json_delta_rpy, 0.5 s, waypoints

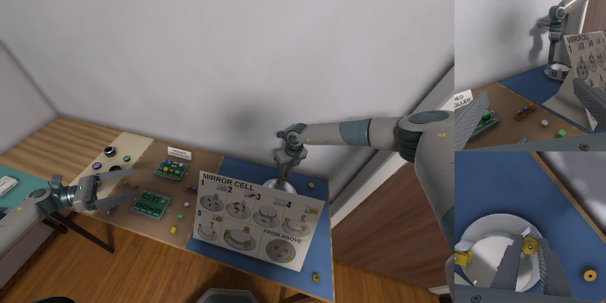R 663 -234 834, 0 0 -100, 41 -91 0, 23. L 503 379 971, 43 -89 -16, -86 -46 22, 128. Base. Camera 134 6 1570, 67 3 -74, 5 -100 0

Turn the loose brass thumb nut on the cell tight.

{"right": {"position": {"x": -0.5, "y": -0.6, "z": 0.3}, "rotation": {"roll": -0.1, "pitch": 0.1, "yaw": 39.0}, "grip": 0.30}, "left": {"position": {"x": 0.1, "y": 0.1, "z": -0.1}, "rotation": {"roll": 0.1, "pitch": 0.0, "yaw": 0.0}}}
